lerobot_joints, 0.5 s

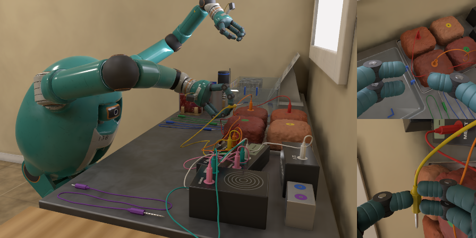R joints 127 48 -87 112 31 -98 -73, 645 -68 139, 92 -20 -32, -31 11 -94, 4, tips 0 -12 130, 12 8 131, -12 10 131. L joints 145 92 -75 89 -72 75 -83, 598 289 349, 66 -35 -67, -47 -88 0, 22, tips 0 20 130, 12 -19 131, -12 -20 131. Torso joints 354. Base. Camera 803 -980 346, -34 91 -26, 94 34 -1
{"right_j1.pos": 126.7, "right_j2.pos": 47.8, "right_j3.pos": -86.7, "right_j4.pos": 111.8, "right_j5.pos": 30.8, "right_j6.pos": -97.8, "right_j7.pos": -73.1, "right_grip.pos": 3, "right_thumb_x.pos": 0.0, "right_thumb_y.pos": -11.7, "right_thumb_z.pos": 129.8, "right_index_x.pos": 11.5, "right_index_y.pos": 8.5, "right_index_z.pos": 130.6, "right_middle_x.pos": -11.5, "right_middle_y.pos": 10.3, "right_middle_z.pos": 131.4, "left_j1.pos": 144.6, "left_j2.pos": 91.9, "left_j3.pos": -74.7, "left_j4.pos": 88.8, "left_j5.pos": -71.9, "left_j6.pos": 75.1, "left_j7.pos": -83.2, "left_grip.pos": 18, "left_thumb_x.pos": 0.0, "left_thumb_y.pos": 20.1, "left_thumb_z.pos": 129.6, "left_index_x.pos": 11.5, "left_index_y.pos": -19.2, "left_index_z.pos": 130.5, "left_middle_x.pos": -11.5, "left_middle_y.pos": -19.6, "left_middle_z.pos": 130.9, "t1.pos": 353.6, "forward.pos": 0.0, "left.pos": 0.0, "turn_left.pos": 0.0}

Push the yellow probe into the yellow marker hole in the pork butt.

{"right_j1.pos": 134.4, "right_j2.pos": 45.6, "right_j3.pos": -100.1, "right_j4.pos": 106.4, "right_j5.pos": 24.1, "right_j6.pos": -88.3, "right_j7.pos": -96.6, "right_grip.pos": 0, "right_thumb_x.pos": 0.0, "right_thumb_y.pos": 7.7, "right_thumb_z.pos": 114.5, "right_index_x.pos": 11.5, "right_index_y.pos": -6.5, "right_index_z.pos": 120.1, "right_middle_x.pos": -11.5, "right_middle_y.pos": -8.2, "right_middle_z.pos": 119.6, "left_j1.pos": 145.0, "left_j2.pos": 91.8, "left_j3.pos": -74.5, "left_j4.pos": 88.5, "left_j5.pos": -71.9, "left_j6.pos": 75.4, "left_j7.pos": -83.2, "left_grip.pos": 17, "left_thumb_x.pos": 0.0, "left_thumb_y.pos": 20.6, "left_thumb_z.pos": 129.4, "left_index_x.pos": 11.5, "left_index_y.pos": -19.9, "left_index_z.pos": 130.7, "left_middle_x.pos": -11.5, "left_middle_y.pos": -19.2, "left_middle_z.pos": 130.3, "t1.pos": 351.5, "forward.pos": 0.0, "left.pos": -0.2, "turn_left.pos": 0.0}
